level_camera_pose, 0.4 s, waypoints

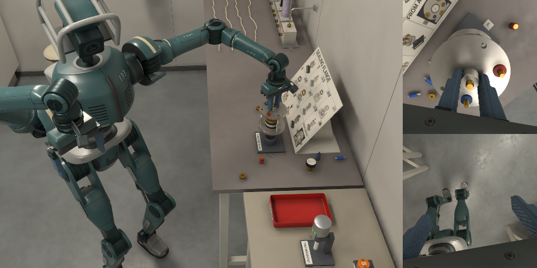R -329 794 749, 0 100 0, -69 0 -73, 110. L 260 1126 1342, 0 100 0, -87 0 -50, 23. Base. Camera 1337, -2 69 73, 100 3 0
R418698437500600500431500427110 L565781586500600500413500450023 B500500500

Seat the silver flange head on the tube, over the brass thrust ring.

L565784586500600499413500450000
